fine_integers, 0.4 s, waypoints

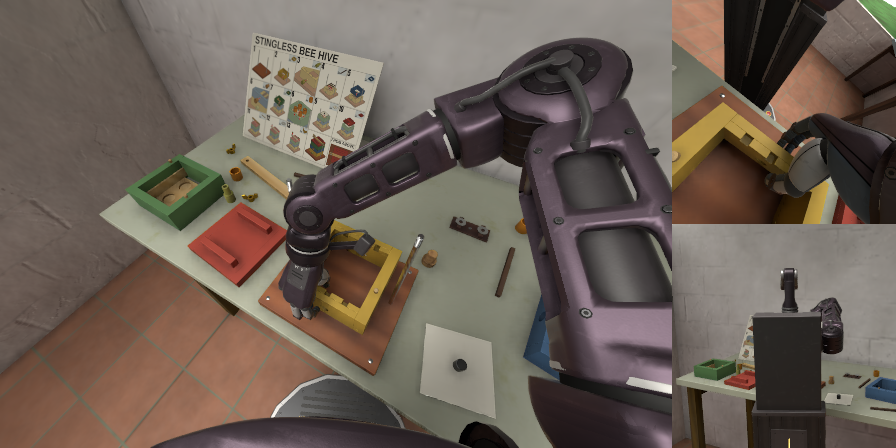R 300 51 69, 24 -19 -95, -86 41 -31, 34, tips 13 16 104, 20 62 105, 5 63 105, -9 34 50, -19 34 45. Base. Camera 125 5 519, 60 5 -80, 8 -100 0
30034,5140,6948,-15813,25505,-4524,3398,1254,1595,10416,1988,6238,10470,520,6266,10501,-868,3444,5037,-1854,3392,4543,0,0,0

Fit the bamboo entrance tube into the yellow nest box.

30040,5194,9627,-15814,25504,-4528,3345,1286,1557,10413,1988,6238,10571,517,6297,10498,-868,3344,5437,-1854,3392,4843,0,6,0
